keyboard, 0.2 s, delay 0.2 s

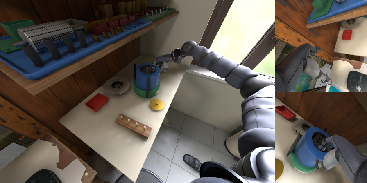R 136 385 567, -15 99 9, -85 -17 50, 39, tips 15 20 124, 24 74 125, 6 74 125, -10 40 66, -21 39 60. L -446 158 69, 0 100 0, 23 0 -97, 96, tips 15 12 123, 21 -106 124, 4 -106 125, -13 -107 122, -28 -104 102. Base. Head -13 46. Camera 590, 0 72 70, 100 0 0

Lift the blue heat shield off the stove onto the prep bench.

R> f3 x18 thumb 1 6 -2 index -1 1 -1 middle 0 0 -1 ring 0 0 -3 little 0 0 -2
